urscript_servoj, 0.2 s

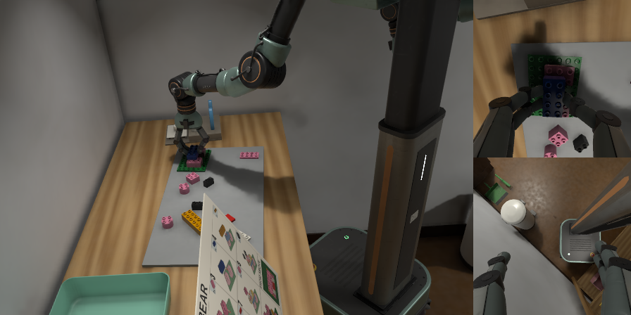R joints -58 4 140 0 -102 -91, 43 -258 204, -34 -5 -94, -7 100 -3, 126, tips 0 -75 146, 12 74 147, -12 74 147. L joints 8 20 66 21 -75 32, 434 400 57, 1 0 -100, -76 -65 0, 25, tips 0 23 144, 12 -19 145, -12 -19 145. Torso joints 902. Base. Camera -647 1112 839, 65 -54 -54, -67 -74 -7
servoj([-1.0068, 0.0694, 2.4461, 0.0006, -1.7873, -1.5835]) # right
rq_move(0) # right
set_thumb([0.000, -0.075, 0.146]) # right
set_index([0.012, 0.074, 0.147]) # right
set_middle([-0.012, 0.074, 0.147]) # right
servoj([0.1355, 0.3510, 1.1549, 0.3632, -1.3107, 0.5652]) # left
rq_move(204) # left
set_thumb([0.000, 0.023, 0.144]) # left
set_index([0.012, -0.019, 0.145]) # left
set_middle([-0.012, -0.019, 0.145]) # left
set_torso([0.902])
set_base([0.000, 0.000, 0.0000])

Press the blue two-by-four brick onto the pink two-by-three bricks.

servoj([-1.0015, 0.0565, 2.4479, -0.0107, -1.7960, -1.5939]) # right
servoj([0.1448, 0.3433, 1.1179, 0.3589, -1.2884, 0.5562]) # left
rq_move(234) # left
set_thumb([0.000, -0.002, 0.134]) # left
set_index([0.012, 0.000, 0.138]) # left
set_middle([-0.012, -0.001, 0.139]) # left
